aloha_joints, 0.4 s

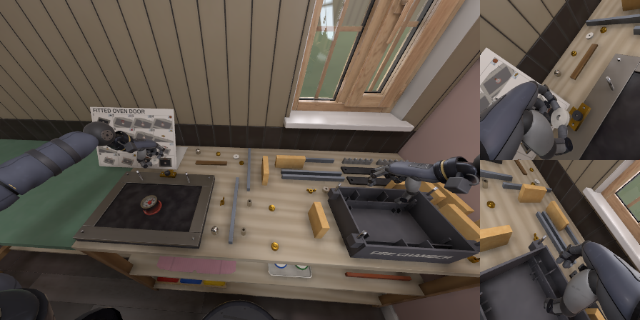R joints 53 81 -49 101 97 -61 -20, 508 -401 185, 0 0 -100, 82 57 0, 63, tips 15 8 124, 23 86 126, 6 86 125, -10 40 66, -21 39 60. L joints 63 74 -64 89 89 -53 -10, 570 436 141, 0 0 -100, -93 36 0, 16, tips 17 -25 107, 18 -67 108, 6 -45 63, -10 -42 56, -22 -42 51. Torso joints 662. Base. Head 8 42. Camera 133 12 600, 73 11 -67, 14 -99 0
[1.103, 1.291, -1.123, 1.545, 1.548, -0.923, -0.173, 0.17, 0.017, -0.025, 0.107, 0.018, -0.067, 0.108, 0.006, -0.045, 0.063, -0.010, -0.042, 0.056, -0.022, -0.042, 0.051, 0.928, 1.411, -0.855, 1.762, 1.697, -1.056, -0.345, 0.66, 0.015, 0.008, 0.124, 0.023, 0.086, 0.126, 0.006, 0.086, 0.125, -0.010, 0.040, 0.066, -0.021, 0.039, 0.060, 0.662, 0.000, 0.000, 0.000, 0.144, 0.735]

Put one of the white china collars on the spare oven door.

[1.019, 1.331, -1.084, 1.329, 1.739, -0.900, -0.482, 0.01, 0.018, -0.027, 0.105, 0.019, -0.062, 0.106, 0.006, -0.045, 0.063, -0.011, -0.042, 0.056, -0.022, -0.042, 0.051, 0.929, 1.411, -0.855, 1.761, 1.697, -1.057, -0.345, 0.66, 0.015, 0.007, 0.124, 0.023, 0.086, 0.126, 0.006, 0.086, 0.125, -0.010, 0.040, 0.066, -0.021, 0.039, 0.060, 0.662, 0.000, 0.000, 0.000, 0.143, 0.735]
